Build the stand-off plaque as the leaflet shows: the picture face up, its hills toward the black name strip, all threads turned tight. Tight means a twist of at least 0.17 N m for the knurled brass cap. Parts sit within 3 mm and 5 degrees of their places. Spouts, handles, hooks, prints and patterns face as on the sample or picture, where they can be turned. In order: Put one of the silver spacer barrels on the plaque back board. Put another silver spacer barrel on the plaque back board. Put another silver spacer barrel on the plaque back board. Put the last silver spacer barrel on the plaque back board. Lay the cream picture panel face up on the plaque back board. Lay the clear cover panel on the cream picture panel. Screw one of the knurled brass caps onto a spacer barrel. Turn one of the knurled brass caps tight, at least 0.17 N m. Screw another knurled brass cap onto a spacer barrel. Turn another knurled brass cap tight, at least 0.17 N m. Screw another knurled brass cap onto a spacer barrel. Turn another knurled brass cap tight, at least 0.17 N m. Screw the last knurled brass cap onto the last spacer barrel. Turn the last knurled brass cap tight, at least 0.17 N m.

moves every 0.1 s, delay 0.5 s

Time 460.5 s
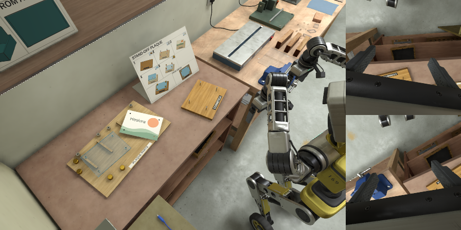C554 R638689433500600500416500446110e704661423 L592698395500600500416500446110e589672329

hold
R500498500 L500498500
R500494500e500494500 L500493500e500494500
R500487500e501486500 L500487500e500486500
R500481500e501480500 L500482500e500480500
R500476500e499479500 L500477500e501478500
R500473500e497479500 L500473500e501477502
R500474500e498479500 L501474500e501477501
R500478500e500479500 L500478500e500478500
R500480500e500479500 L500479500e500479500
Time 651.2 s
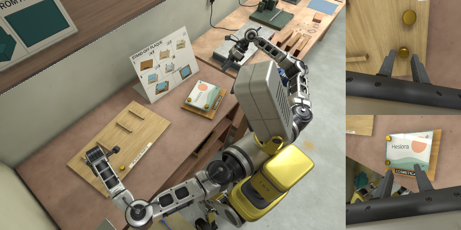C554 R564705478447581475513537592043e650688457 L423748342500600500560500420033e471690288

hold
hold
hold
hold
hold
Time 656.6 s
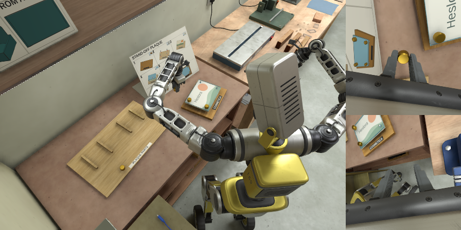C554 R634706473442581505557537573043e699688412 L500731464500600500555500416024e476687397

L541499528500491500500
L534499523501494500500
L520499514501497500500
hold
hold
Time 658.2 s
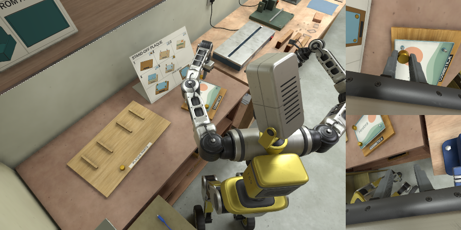C554 R634706473442581505557537573043e699688412 L539735491500600500581500441024e517686423

hold
L500501500
hold
hold
L500501500
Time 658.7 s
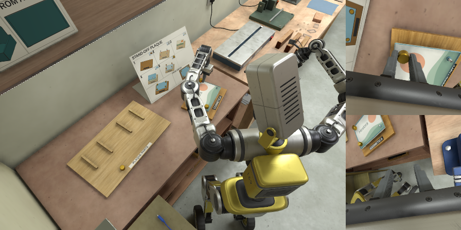C554 R634705473442581505557537573043e699688412 L539741492500600500585500447024e516689423

L500502500500502500500
L500502500500515500500
L500501500500531500500
L500501500500545500500
L500501500500553500500
L500501500500556500500e499497500
L500501500500557500500
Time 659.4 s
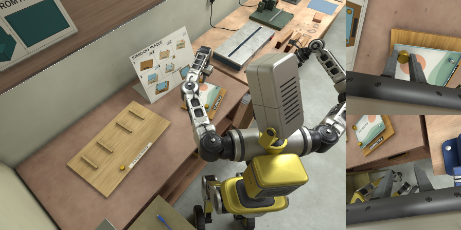C554 R634705473442581505557537573043e699688412 L539742492500600500585500447024e516690423

L500501500500557500500
L500501501500557500500
L500501501500557500500
L500501501500557500500
L500501501500557500500e500498500
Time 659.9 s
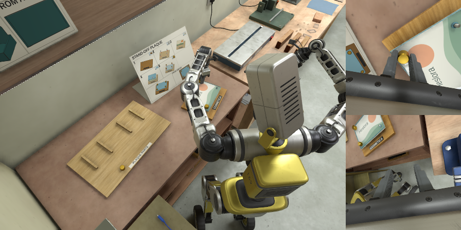C554 R634705473442581505557537573043e699688412 L539743491500600500520500402024e516690423

L500501501500557500500
L500501501500557500500
L500501501500557500500
L500501501500557500500
L501501501500557500500e500497500
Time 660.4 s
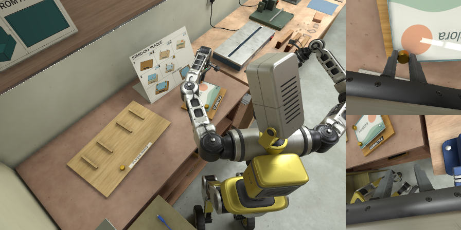C554 R634705473442581505557537573043e699688412 L539743491500600500425500434024e516690423

L501501501500557500500
L501500501500557500500
L501500501500557500500
L501500501500557500500
L501500501500557499500
